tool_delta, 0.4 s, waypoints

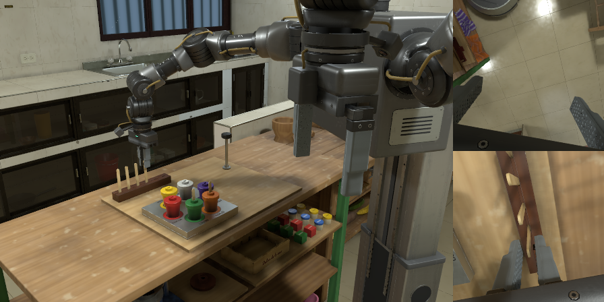R -293 561 1395, 0 100 0, -73 0 69, 17. L 115 187 461, 0 100 0, 27 0 -96, 110. Base. Camera 677, 0 35 94, 100 0 0

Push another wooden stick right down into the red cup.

R500500505500500500483 L500500500 B500500500
